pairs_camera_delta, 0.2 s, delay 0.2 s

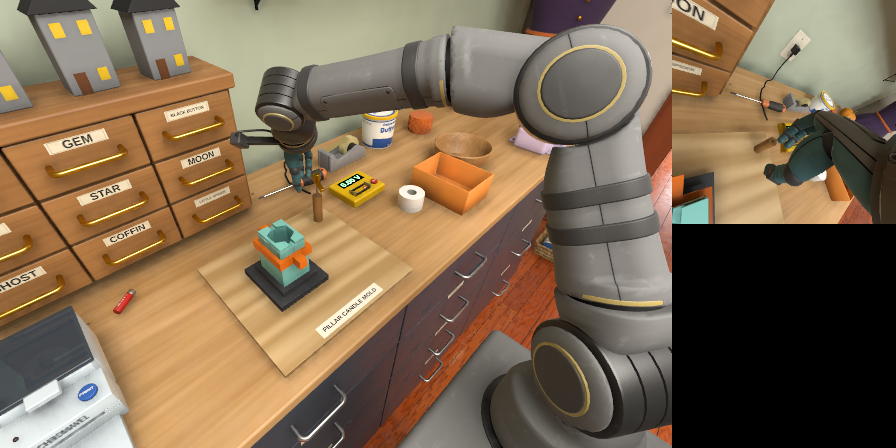R -67 -83 634, 1 78 63, 10 -63 77, 35, tips 13 18 104, 17 64 105, 4 67 105. Base. Camera 513, 0 -76 -65

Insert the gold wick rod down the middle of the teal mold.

position x=+23 y=-42 z=+58 rotation rx=+0.8 ry=-22.0 rz=-17.4 grip=-16 thumb thumb_x=+0 thumb_y=+6 thumb_z=-1 index index_x=+0 index_y=-6 index_z=-1 middle middle_x=+0 middle_y=-5 middle_z=+0 | base forward=+0 left=+0 turn_left=+0.0
